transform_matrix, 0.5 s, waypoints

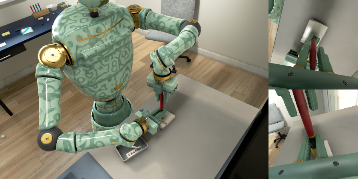R 460 3 75, 3 98 -17, 100 -3 -1, 13. L 460 2 152, -1 -1 -100, 98 21 -1, 22. Base. Camera 813 -428 741, -57 46 -68, 70 70 -11
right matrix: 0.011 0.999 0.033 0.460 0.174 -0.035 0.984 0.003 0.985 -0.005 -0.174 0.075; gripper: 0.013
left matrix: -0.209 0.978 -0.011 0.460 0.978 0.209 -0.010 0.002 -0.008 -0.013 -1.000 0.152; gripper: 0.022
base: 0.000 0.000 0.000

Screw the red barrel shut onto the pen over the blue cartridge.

right matrix: 0.014 0.999 0.030 0.460 0.175 -0.032 0.984 0.002 0.984 -0.009 -0.175 0.076; gripper: 0.008
left matrix: -0.001 1.000 -0.013 0.460 1.000 0.001 -0.007 0.002 -0.007 -0.013 -1.000 0.151; gripper: 0.010
